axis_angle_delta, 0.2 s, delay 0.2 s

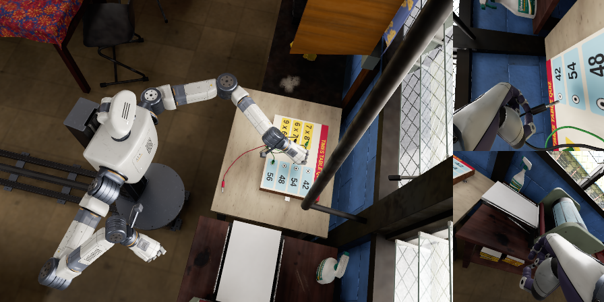R 350 -351 292, 0 0 -100, 99 -10 0, 6, tips 17 32 107, 18 63 108, 6 43 74, -10 40 66, -21 39 60. L 791 299 171, 44 55 -71, -81 59 -5, 0, tips 17 -37 106, 19 -53 108, 6 -45 63, -10 -43 56, -22 -42 51. Base. Camera 644 -440 1682, -12 38 -92, 93 36 3

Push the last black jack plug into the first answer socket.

right position: 0.0 0.0 0.0; rotation: 0.95 -0.29 0.06 0.1; gripper: 0.7; thumb: 0.0 0.0 -0.1; index: 0.0 0.0 0.0; middle: 0.0 0.0 0.0; ring: 0.0 0.0 0.0; little: 0.0 0.0 0.0
left position: 6.6 -0.6 -2.3; rotation: 0.83 -0.51 -0.23 14.8; thumb: 0.1 -0.8 -0.4; index: 0.1 0.7 -0.4; middle: 0.0 0.0 0.1; ring: 0.0 0.0 0.0; little: 0.1 0.0 0.0
